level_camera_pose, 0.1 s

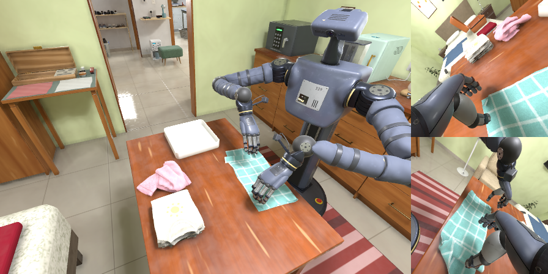R 202 572 710, -1 100 2, 25 2 -97, 87, tips 15 -6 124, 22 97 126, 4 95 127, -13 97 123, -28 95 107. L 218 612 477, -4 100 -3, 91 5 42, 59, tips 14 -10 125, 21 -83 125, 4 -84 125, -13 -83 122, -29 -85 110. Base. Camera 679, 0 60 80, 100 0 0
R551643427499600502525502403087t500500500i500500500m500500500r500500500l500500500 L554653369496600497591505542059t500500500i500500500m500500500r500500500l500500500 B500500500

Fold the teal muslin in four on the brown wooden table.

R551643428498600504527504404091t500500501i499502499m500505499r500503499l500505497 L554653369493600496589508544060t500501500i500499500m500499500r500497499l501498500
